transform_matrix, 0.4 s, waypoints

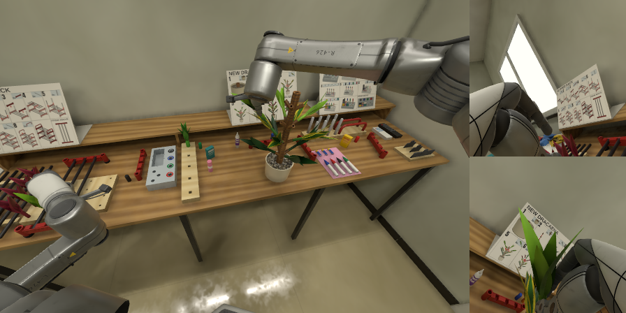R 727 61 391, 33 -11 -94, 94 14 31, 0, tips 17 40 134, 17 61 135, 7 48 69, -11 46 61. L 353 638 261, 34 64 -68, -15 -68 -72, 14, tips 15 -29 134, 17 -72 135, 7 -47 80, -11 -44 71. Base. Camera 135 21 713, 71 16 -69, 22 -98 0
right matrix: -0.101 0.939 0.329 0.727 0.983 0.144 -0.110 0.061 -0.151 0.312 -0.938 0.391; gripper: 0.000; thumb: 0.017 0.040 0.134; index: 0.017 0.061 0.135; middle: 0.007 0.048 0.069; ring: -0.011 0.046 0.061
left matrix: 0.927 -0.152 0.342 0.353 -0.349 -0.681 0.644 0.638 0.135 -0.717 -0.684 0.261; gripper: 0.014; thumb: 0.015 -0.029 0.134; index: 0.017 -0.072 0.135; middle: 0.007 -0.047 0.080; ring: -0.011 -0.044 0.071
base: 0.000 0.000 0.000

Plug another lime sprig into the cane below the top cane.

right matrix: -0.066 0.937 0.342 0.748 0.967 0.145 -0.211 0.027 -0.247 0.317 -0.916 0.377; thumb: 0.018 0.050 0.130; index: 0.019 0.052 0.132
left matrix: 0.925 -0.162 0.344 0.352 -0.357 -0.681 0.639 0.639 0.131 -0.714 -0.688 0.261; ring: -0.011 -0.043 0.070
